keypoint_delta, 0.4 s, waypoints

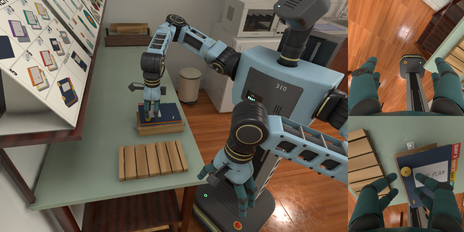R -60 533 689, 0 100 0, 3 0 100, 35, tips 19 -25 131, 19 26 131, -19 25 131, -19 -25 131. L 156 467 299, 0 100 0, -67 0 74, 112, tips 19 66 131, 19 -66 131, -19 -66 131, -19 66 131. Base. Camera 1449, 4 62 78, 100 -6 0

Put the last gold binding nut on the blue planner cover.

R500489499500499506500499497t500500500i500500500m500500500r500500500 L500500500500500500500500500 B500500500
